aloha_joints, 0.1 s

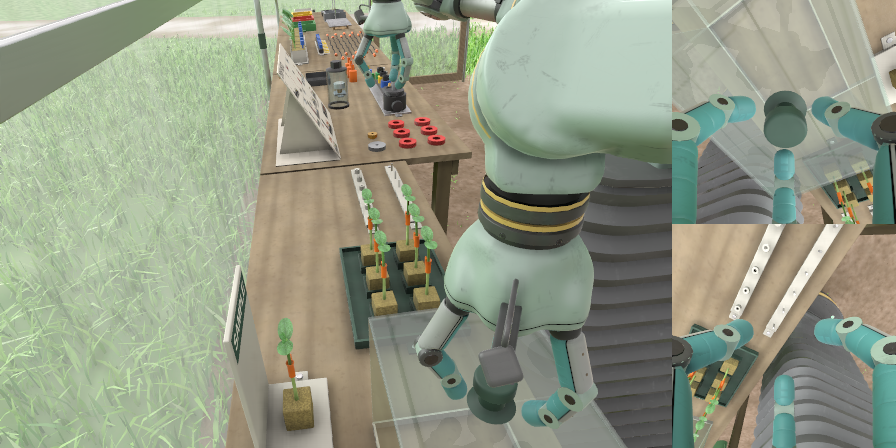R joints 92 70 -65 125 -131 144 1, 354 -346 289, 0 0 -100, -100 -1 0, 54, tips 0 -35 147, 30 17 147, -30 18 146. L joints 128 69 -124 118 -110 104 13, 393 373 233, 0 0 -100, 100 1 0, 50, tips 0 33 147, 29 -17 147, -29 -16 147. Torso joints 396. Base. Camera 520 596 539, -3 -84 -54, -99 8 -7
[2.237, 1.202, -2.157, 2.064, -1.923, 1.819, 0.226, 0.35, 0.000, 0.033, 0.147, 0.029, -0.017, 0.147, -0.029, -0.016, 0.147, 1.603, 1.218, -1.134, 2.185, -2.281, 2.518, 0.012, 0.38, 0.000, -0.035, 0.147, 0.030, 0.017, 0.147, -0.030, 0.018, 0.146, 0.396, 0.000, 0.000, 0.000]

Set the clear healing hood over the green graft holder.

[2.237, 1.202, -2.157, 2.064, -1.923, 1.819, 0.226, 0.29, 0.000, 0.027, 0.147, 0.024, -0.014, 0.147, -0.024, -0.013, 0.147, 1.603, 1.218, -1.134, 2.185, -2.281, 2.518, 0.012, 0.38, 0.000, -0.035, 0.147, 0.031, 0.018, 0.147, -0.030, 0.018, 0.147, 0.396, 0.000, 0.000, 0.000]
